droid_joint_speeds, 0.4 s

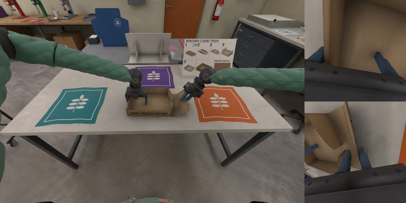R joints 93 58 -110 114 -77 51 49, 688 -204 48, 1 47 -88, -2 -88 -47, 22. L joints 102 34 -122 111 -90 64 74, 695 100 16, 0 2 -100, -2 -100 -2, 108. Torso joints 646. Base. Head 0 45. Camera 143 -2 588, 70 0 -71, 0 -100 0

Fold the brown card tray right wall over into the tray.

[0.21, 0.06, -0.05, 0.09, 0.05, 0.14, 0.07, 0.83, 0.02, 0.01, 0.01, 0.01, 0.02, 0.01, -0.01, 0.01, -0.014, 0.000, 0.000, 0.000, 0.00, 0.00]
